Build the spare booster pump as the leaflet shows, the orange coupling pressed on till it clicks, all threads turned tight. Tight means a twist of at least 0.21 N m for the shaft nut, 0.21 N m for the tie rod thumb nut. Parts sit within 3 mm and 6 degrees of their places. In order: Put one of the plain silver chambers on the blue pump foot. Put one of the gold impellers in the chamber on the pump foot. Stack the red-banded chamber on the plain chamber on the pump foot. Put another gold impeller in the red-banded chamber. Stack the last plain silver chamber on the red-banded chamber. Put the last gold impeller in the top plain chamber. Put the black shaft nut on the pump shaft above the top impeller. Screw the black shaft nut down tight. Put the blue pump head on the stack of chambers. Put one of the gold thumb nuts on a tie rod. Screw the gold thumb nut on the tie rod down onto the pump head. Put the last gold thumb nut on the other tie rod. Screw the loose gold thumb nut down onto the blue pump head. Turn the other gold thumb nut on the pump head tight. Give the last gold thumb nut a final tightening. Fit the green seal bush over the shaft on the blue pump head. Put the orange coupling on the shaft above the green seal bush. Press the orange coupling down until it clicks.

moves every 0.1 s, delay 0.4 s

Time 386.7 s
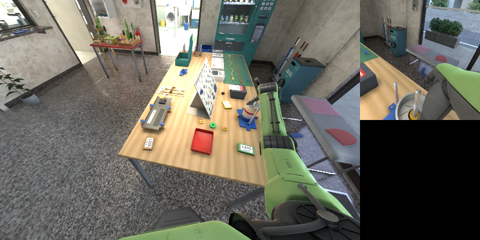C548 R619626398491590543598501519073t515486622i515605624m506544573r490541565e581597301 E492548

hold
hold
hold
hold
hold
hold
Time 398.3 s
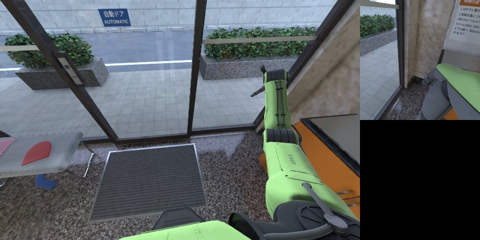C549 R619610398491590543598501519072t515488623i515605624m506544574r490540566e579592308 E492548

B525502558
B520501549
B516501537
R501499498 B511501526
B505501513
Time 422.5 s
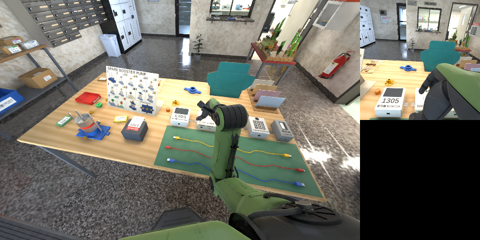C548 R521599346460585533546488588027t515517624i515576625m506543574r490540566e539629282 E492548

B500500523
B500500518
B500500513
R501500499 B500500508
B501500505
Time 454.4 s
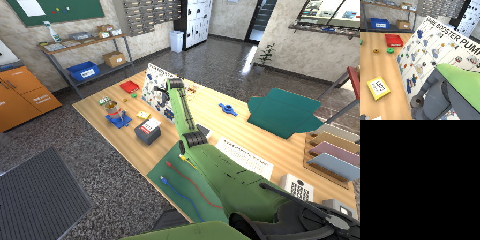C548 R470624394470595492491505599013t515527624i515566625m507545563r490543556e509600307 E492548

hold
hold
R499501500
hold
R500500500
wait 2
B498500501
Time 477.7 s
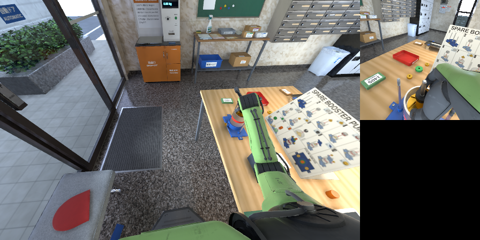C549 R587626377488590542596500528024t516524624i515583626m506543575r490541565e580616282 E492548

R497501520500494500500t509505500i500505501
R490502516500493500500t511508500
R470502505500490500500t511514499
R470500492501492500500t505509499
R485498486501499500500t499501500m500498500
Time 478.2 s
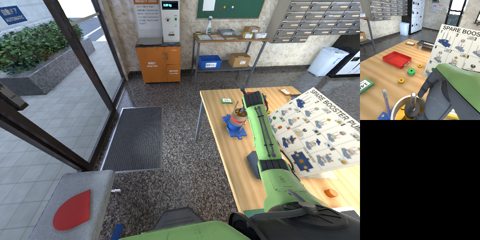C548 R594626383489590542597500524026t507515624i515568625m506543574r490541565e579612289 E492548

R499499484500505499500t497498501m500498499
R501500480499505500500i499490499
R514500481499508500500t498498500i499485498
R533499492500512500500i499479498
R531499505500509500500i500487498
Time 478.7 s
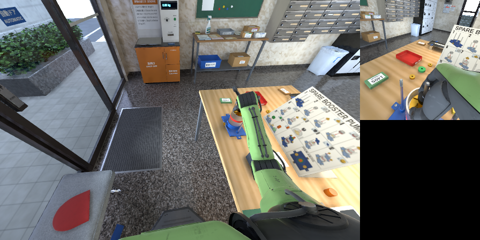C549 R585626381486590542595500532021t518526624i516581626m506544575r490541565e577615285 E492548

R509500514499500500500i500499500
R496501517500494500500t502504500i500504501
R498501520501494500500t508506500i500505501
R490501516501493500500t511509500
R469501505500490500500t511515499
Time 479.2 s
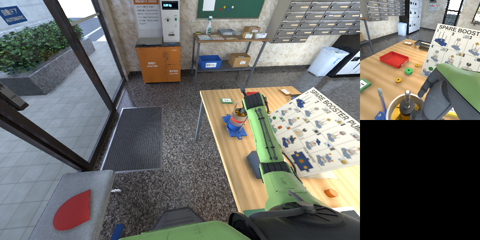C548 R596626379492590543598500519021t511518624i515565624m506543574r490541565e581613286 E492548

R469500492500492500500t505510499
R485499487501499500500t499501500m500498500
R500499484500505499500t497497501m500498499
R501500480499505500500i499490499
R506500480499505500500i499485498
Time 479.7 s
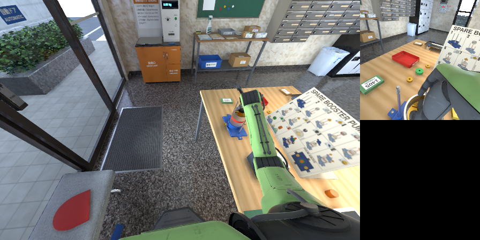C548 R586627384485590541595501532018t518525624i515570625m506547575r490541565e575615287 E492548

R514499490500506500500i500480498
R513499504500504500500i501483498
R505500513499500500500i500495500
R500501512499497500500i500502501
R499500506i500503500
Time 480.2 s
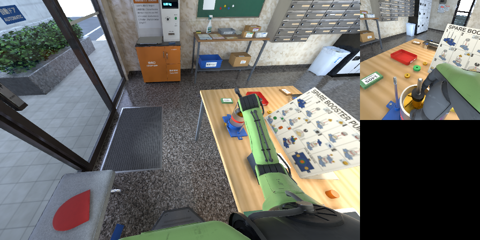C548 R588626377488590542596500526020t515523625i514574625m506543574r490541565e579616283 E492548

hold
Ri500502500
hold
R499500504501499500500
R497499511501497500500
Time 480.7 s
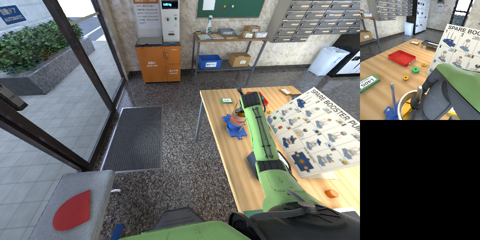C548 R590626381488590542596500527018t515523625i515569625m506543574r490541565e579614286 E492548

R490499511500495500500
R479499503500493500500
R481499495m500500501
R496500491500502500500
R504501485499506500500i500490499
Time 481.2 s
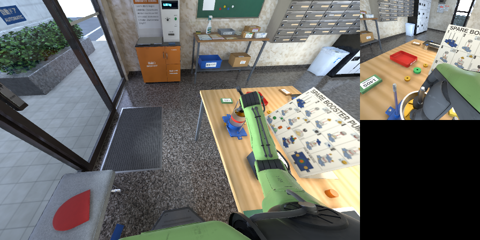C548 R589626384487590542596500530018t515523625i515570625m506543574r490541565e577614288 E492548

R503500478499506500500i500488499
R513500480499508500500i499484498
R531500493500512500500i500479498
R531500506500509500500i500488498
R510501514500500500500i500501500
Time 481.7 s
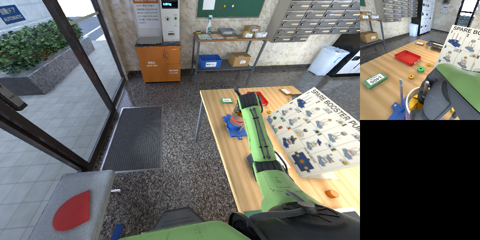C549 R586626379487590543596500530025t515523625i516583626m506544574r490541565e579616283 E492548

R496500517500494500500i499506501
R497500520500494500500t508505500
R489501517500493500500t511508499
R469502505500490500500t511514499i500501500
R470501491501492500500
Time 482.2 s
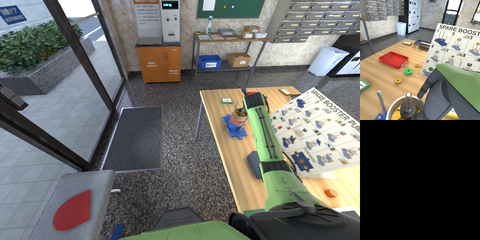C548 R595626381490590543598500521021t507518624i515566625m506544574r490541565e580613287 E492548

R486499486502499500500t499501500m500498500
R500499484500505499500t497498500m500498499
R501500479499506500500i499490499
R513500480499508500500i499485498
R533499491499512500500i500479498
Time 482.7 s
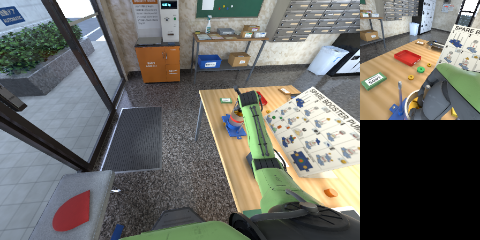C548 R584626383484589543594500534020t518526624i515578626m506544575r490541565e575616287 E492548

R532498505500509500500
R509500514500500500500i500499500
R496501517500494500500t502503500i500504500
R498501520500494500500t507505501i500505501
R490501516500493500500t511508501
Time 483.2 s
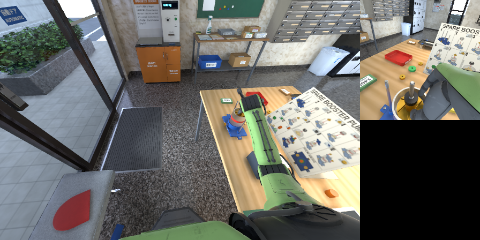C548 R595626378492590544598500519017t515523624i515567625m506543574r490541565e582613285 E492548

R469501506501490500500t514514500
R469501494501492500500t509512499
R486499487501499500500t500501500
R501499484499505499500t497498500m500498500
R502500479499506500500t496496500i499490498
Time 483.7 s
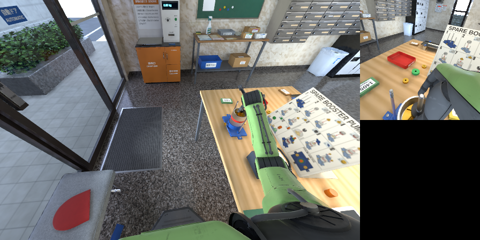C548 R591626385487590542596500529021t515521625i515570626m506544574r490541565e577614288 E492548

R513500480499508500500i499486498
R534499489499512500500i499480498
R532498503500510500500i500485498m500501500
R509500514500500500500i499499500
R495501518500494500500i499504501
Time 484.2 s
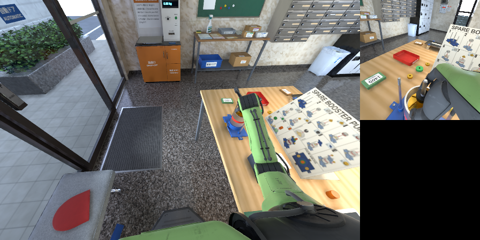C549 R587627377488590543596500528024t516524624i516583626m506543574r490541565e580616282 E492548

R496501521500494500500t508504501i500506501
R495500517501495500500t512507501
R487501507501495500500t518511501
R489502496t514514499
R495500487500501500500t504505499
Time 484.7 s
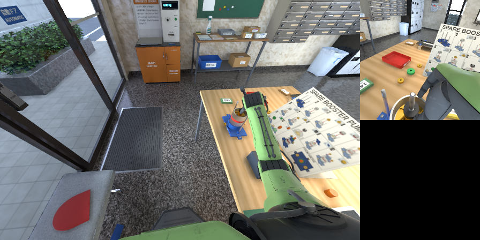C548 R594626382490590542597500523024t504517624i515568625m506544574r490541565e580613289 E492548

R500498487501503500500t497499500
R501499493t495497500
Rt496497500
R500501501
hold
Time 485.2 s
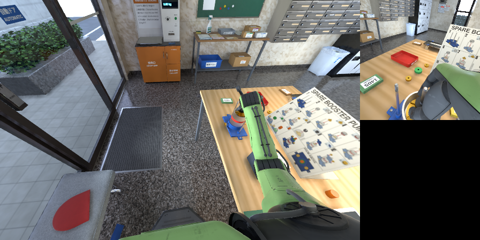C548 R590626381488590542596500527015t520527624i516570625m506544574r490541565e579614286 E492548

R499499500
hold
R498500500
hold
hold
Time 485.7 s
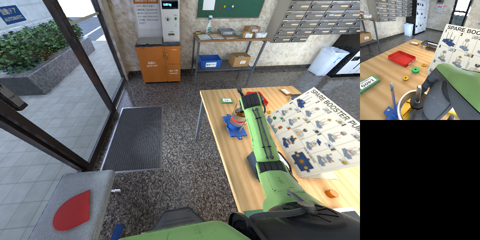C548 R590626380488590543597500526019t515523624i516570625m506544574r490541565e579614285 E492548

R500499500
Ri499499500
R500500502
R499500508499498500500
R495500514499495500500
R485500509499493500500
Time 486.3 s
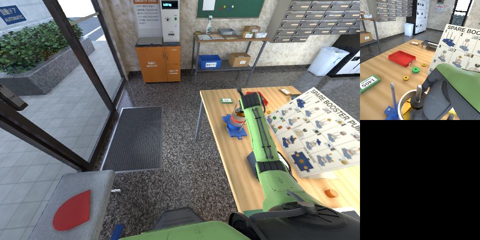C548 R590626381488590543596500526019t515523624i515571625m506544574r490541565e579614285 E492548

R479500499500493500500
R488499493501498500500m500499501
R502500488500504500500i501494499m500498501
R504500482499506500500i501489498m500499500
R505500477499506500500i500488498
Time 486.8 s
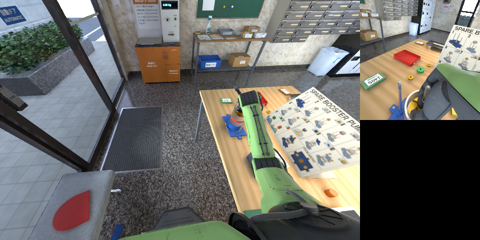C548 R585626384485590541594500534022t515523624i514576626m506545574r490541565e575615288 E492548

R523499483499510500500i499484498
R538498496500513500500i499479497
R523499509500506500500i500493499
R500501516499497500500i499503500
R494501520500494500500i499506501
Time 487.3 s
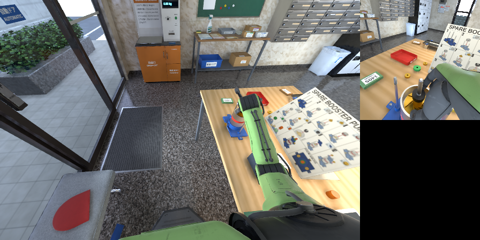C548 R590627377490590542597500524019t515523624i516572625m506543574r490541565e580615283 E492548

R494501521501494500500t511502501i499505501
R477501513501491500500t518503502
R462502503501489500500t523505503
R479503491500496500500t513505500
R498498487501503500500t500501500i500498500
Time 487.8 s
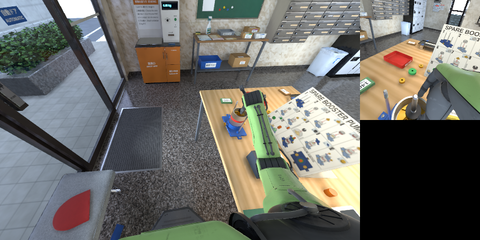C548 R594626385489591541597500526021t496521621i515569625m506543574r490541565e579612290 E492548

R504500482499506500500t497499500i501490499
R502500478499506500500t496499500i500488499
R510499482499506500500i498485498
R517498493500506500500i498479497
R510498507500502500500i500484497
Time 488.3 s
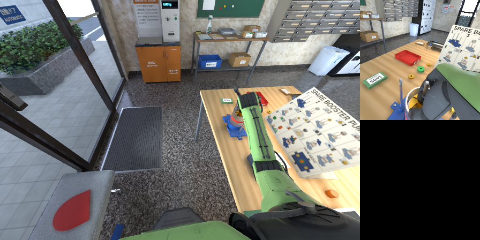C549 R586626380487590542595500530023t517524624i517581627m506543574r490541565e578615284 E492548

R501501514500498500500i500499500
R499501510i500505501
R498500503500499500500i500505501
hold
hold
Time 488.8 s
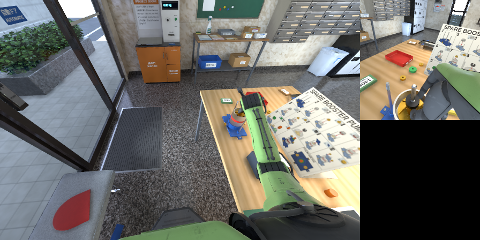C548 R591626380489590542597500525016t516524624i515566624m506543574r490541565e580614285 E492548

R500500500
hold
R500500500
R500500500
hold
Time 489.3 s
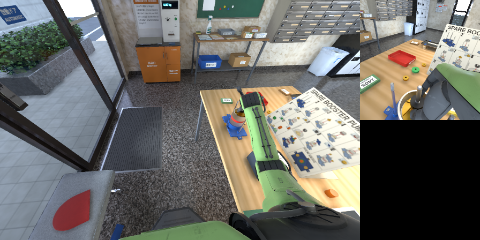C548 R590626381488590542596500526018t515524624i515570625m506543574r490541565e579614286 E492548

hold
R500501500504499499500t500496500i500504500
R500501499509497498500
R500501497513495497500
R500501497516494497500
R500502497517492498500
R500502498516491498500
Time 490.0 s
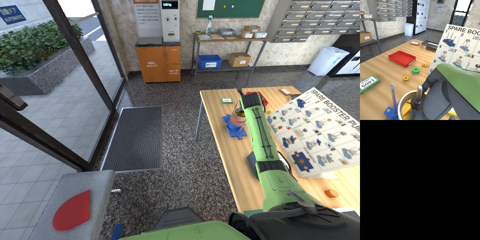C549 R591627381489588546596498527021t515522624i515572625m506543574r490541565e581615282 E492548

R500501499512492499500
R499501499508494500500
R499501499505496500500
hold
hold
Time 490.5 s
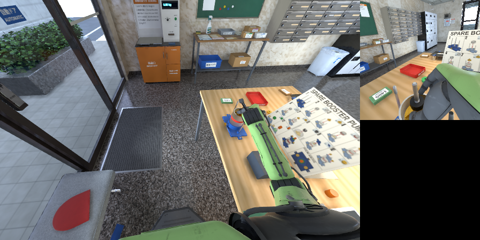C548 R591627380484573567591485538024t515520624i515574625m506543574r490541565e590616268 E492548

hold
R500499500t500505500i500495500
hold
R500499500500501500500t500505500i500495500
Rt500504500i500495500
Rt500504500i500495500
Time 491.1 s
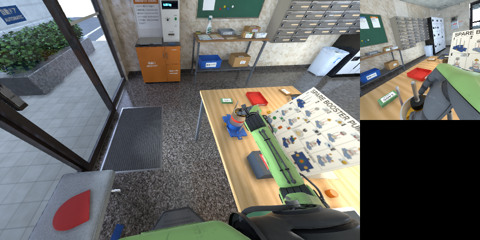C548 R591627380481568570589482541024t515520624i515574625m506543574r490541565e592616265 E492548

R500500500500500500500i500498500
R500500500500501501500t500509498i501490497m500500499
R500500500498507506500t502527490i504472489m500500497r500500498
R499500501496514511500t505542479i508459478r500500497
R499500500496517514500t506546475i509456474m500500497
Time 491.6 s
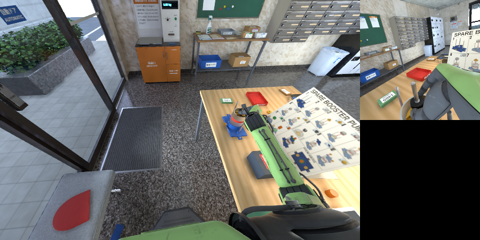C548 R591627380481569570590483541014t515526624i515568626m506543574r490541565e592616265 E492548

R500500499497516514500i510455473m500500497r500500497
R501501499498510509500t510544476m500500497r500500497
Rt513543476i509453472m500500497
Rm500500497r500500497
hold
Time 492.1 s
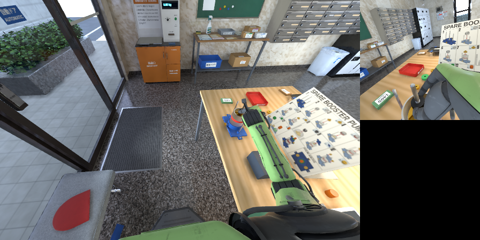C548 R590627380483569571597501523010t511530623i516567625m506543571r490541563e587618272 E492548

R502501499499501500500t515543476m500500497r500501497
R502501499499505503500
R502502499499508507500
R502502499500510508500t515543476i509454473m500501498r499501499
R502502499500509508500
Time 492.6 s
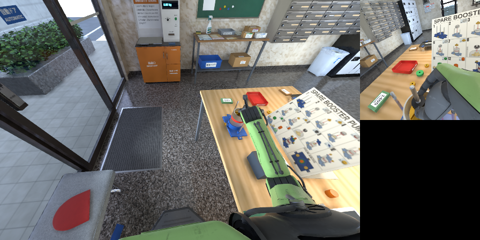C548 R590626381484569571598506517009t509531623i516567625m506543566r490541558e586618273 E492548

R501501500500506505500t517544475i509455474m500501499r500501499
R500500503i509457476
hold
hold
Rt509525491i504476491
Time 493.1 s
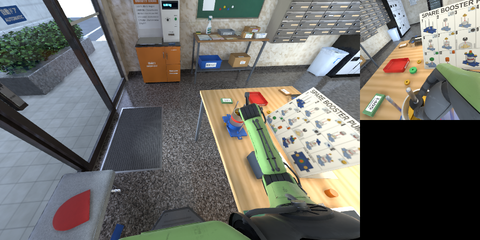C548 R591627380486567573598518503010t510530623i516565624m506544563r489543556e583618276 E492548

Rt500501500i500500501
Rt500499500i499502500
Rt501498500i499503500
Rt501498499i499503499
Rt503490500i500508500m500499503r500499503
Rt505490500i500509501m500500506r500498506
Rt504494501i500506501m500500506r500497507
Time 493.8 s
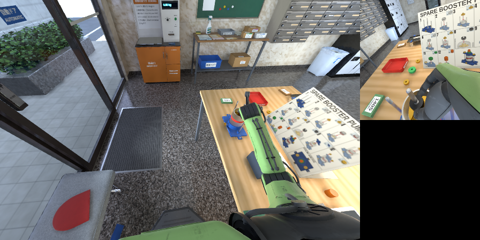C548 R591627380486567573598518502014t509527624i515567625m506545563r490543556e583618277 E492548

R500499500499498498500t503499501i500500501m500500506r500499506
R500499500498496496500m500499505r500500504
R500499500497493493500t501502500m500499504r500500503
R500499500497490491500
R500499500497488489500
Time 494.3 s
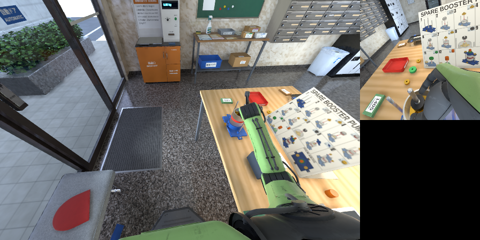C548 R590627381486567573598518503028t514517624i515576625m506544569r490540562e583618277 E492548

R500499500497487487500
R500499501497487487500
R499499501498488488500
R499500500499490490500
R499500499500492493500m500501501
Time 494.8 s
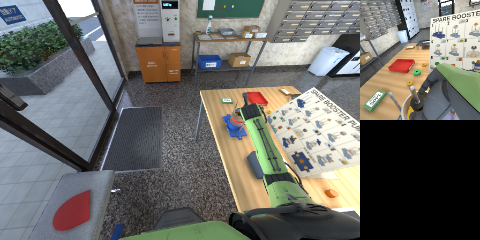C548 R591627380485574566598502519024t515519624i515575626m506543574r490540566e585617274 E492548

R500499500500495495500
hold
hold
R499500500
hold
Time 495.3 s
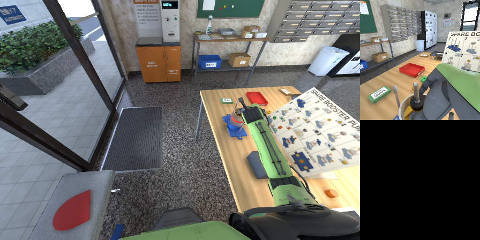C548 R590626380487578562591485538025t515519624i515575626m506543574r490540566e588617272 E492548

hold
Rt500503500i500495500
R500501499t500504500i500494500
Rt500504500i500494500
Rt500504500i500494499
Rt500503500i500494500
Rt500503500i500499500
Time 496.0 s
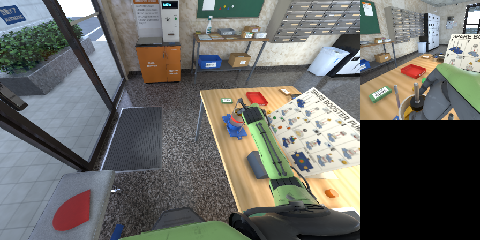C548 R590626380487578561591484538022t515521624i515572626m506544574r490540566e588617271 E492548

R499500500500501501500t500504500
R499500500501506506500t500499500i500497499
R499500501501512512500t501515496i502480494m500500498r500500499
R500501501502516516500t503533487i506463484m500500497r500500497
R499501501503516516500t506546475i510453471m500500497
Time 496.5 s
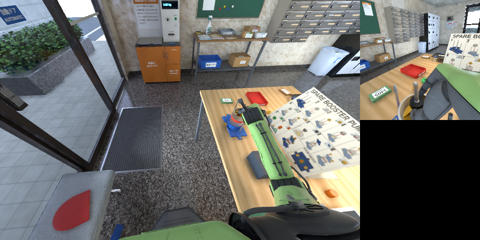C548 R591627380487578561591485538015t515525624i515568626m506544574r490540566e588617271 E492548

R499501500502511510500t509546475i510454472m500500497r500500497
R500501500501504504500t511545476i509454471m500500497r500500497
Rt512543477i509453471m500500497
Rt513542477m500500497r500500497
hold
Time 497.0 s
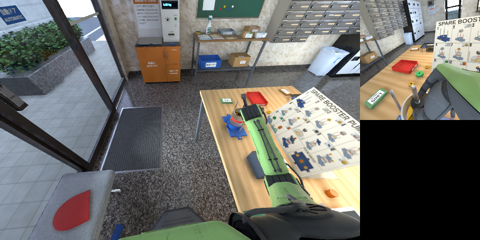C548 R590627381485572567599506516010t510529623i516566625m507544572r490540563e584618276 E492548

R500501500500504503500m500500497r500501497
R501501499502508507500
R501502499503509508500t514542477m500500497r500501498
R501502499503509508500
R501502499501506505500
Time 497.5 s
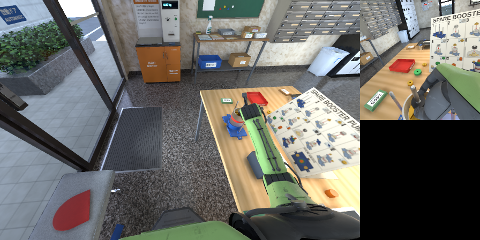C548 R590627381485571569599509512010t510530623i516567625m507544567r490540558e584618276 E492548

R501501499500503502500t517543477i509452472m500501498r500501499
hold
R500500503t515544475i510455473r500502499
Rt513538482i508462481r500501500
Rt505515496i502484496r500499500
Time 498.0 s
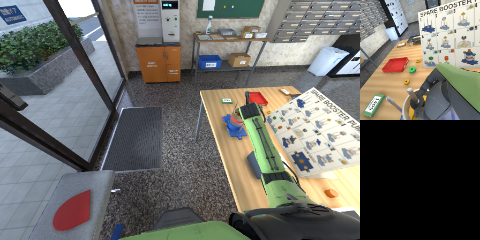C548 R591627380486567573598519501010t511530623i516565624m507544563r490542556e583618277 E492548

Rt500499500i501501500
Rt500499500i500503500r500499500
Rt501499499i500504500
Rt501498499i500504500
Rt503491500i500509500m500499505r500499504
Rt505490501i500508501m500498507r500499506
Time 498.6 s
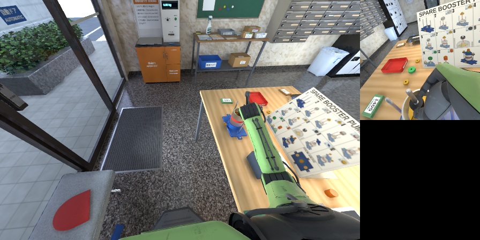C548 R591627380486567573598519501014t510526624i516566625m507545562r490542556e583618277 E492548

R499500500500499500500t504495501i500503501m500499508r500500507
R499500500500496497500t502500501m500500506r500499506
R500499500500493494500m500500505
R501499499501489490500
R501500499501486488500r500500501
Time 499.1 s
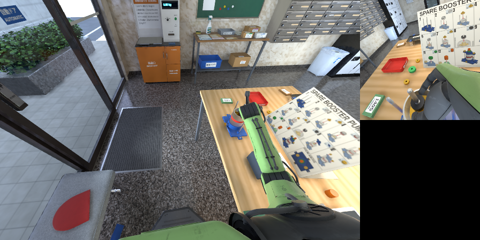C548 R590627381486567573598519501027t513518624i515576625m507543568r490541560e583618277 E492548

R500499499502485487500
R499499500502486487500
R500500499502488490500
R500500499502491493500
R500500500501495496500
